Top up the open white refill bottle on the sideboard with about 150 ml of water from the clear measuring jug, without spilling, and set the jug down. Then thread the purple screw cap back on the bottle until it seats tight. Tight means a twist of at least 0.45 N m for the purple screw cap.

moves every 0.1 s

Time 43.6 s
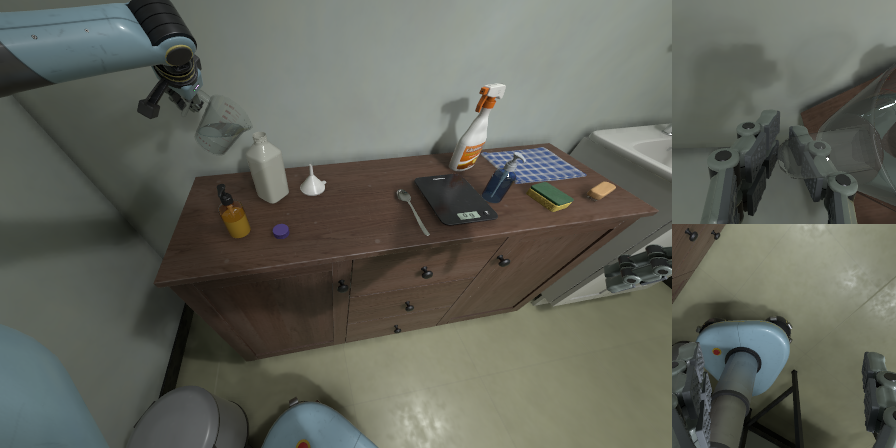C546 R612576287498600497581500441104e568540226 L413552402460566564578560486009e385512304

hold
hold
hold
hold
hold
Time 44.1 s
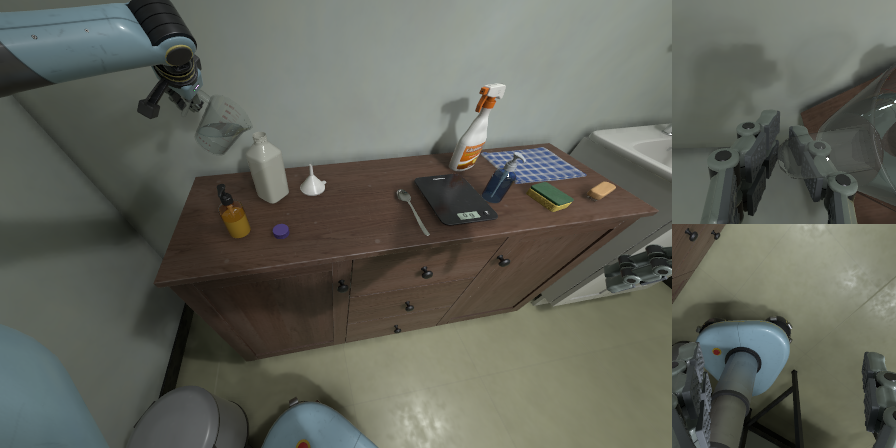C546 R612576287498600497581500441104e568540226 L413552402460566564578560486009e385512304

hold
hold
hold
hold
hold
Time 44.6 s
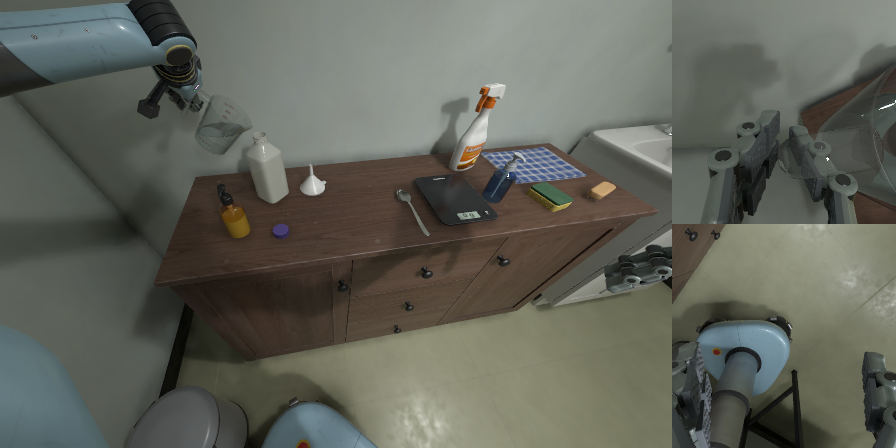C546 R612576287498600497581500441104e568540226 L413552402460566564578560486009e385512304

hold
hold
hold
hold
hold
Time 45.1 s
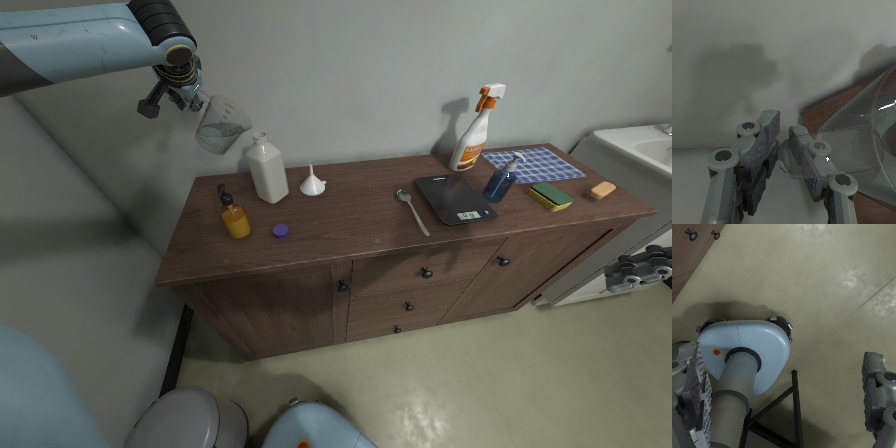C546 R612576287498600497581500441104e568540226 L413552402460566564578560486009e385512304

hold
hold
hold
hold
hold
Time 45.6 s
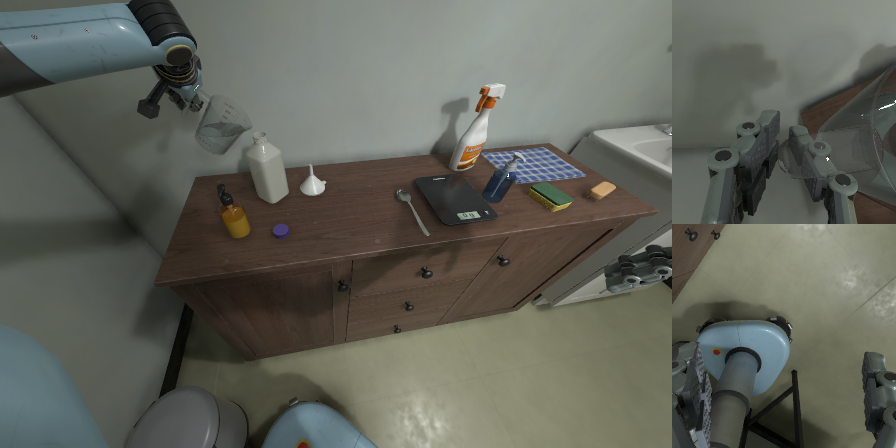C546 R612576287498600497581500441104e568540226 L413552402460566564578560486009e385512304

hold
hold
hold
hold
hold
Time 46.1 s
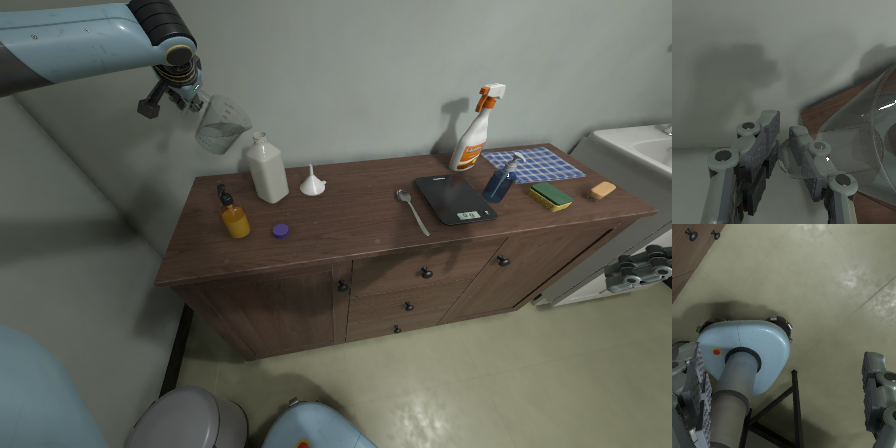C546 R612576287498600497581500441104e568540226 L413552402460566564578560486009e385512304

hold
hold
hold
hold
hold
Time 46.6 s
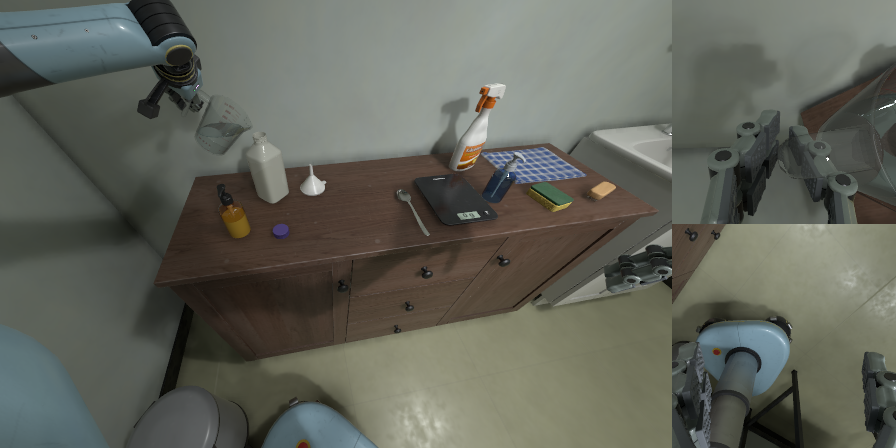C546 R612576287498600497581500441104e568540226 L413552402460566564578560486009e385512304

hold
hold
hold
hold
hold
